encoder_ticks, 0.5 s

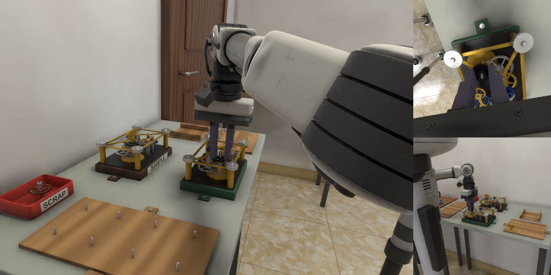R joints -69 99 73 132 72 97 25, 578 9 81, 1 0 -100, 100 -1 1, 20. Torso joints 526. Base. Camera 470 513 294, 25 -91 -33, -96 -29 6
1262,3170,2874,3551,2868,3148,2333,20,526,0,0,2048

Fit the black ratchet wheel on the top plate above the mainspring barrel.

1262,3176,2862,3546,2857,3154,2333,20,526,0,0,2048
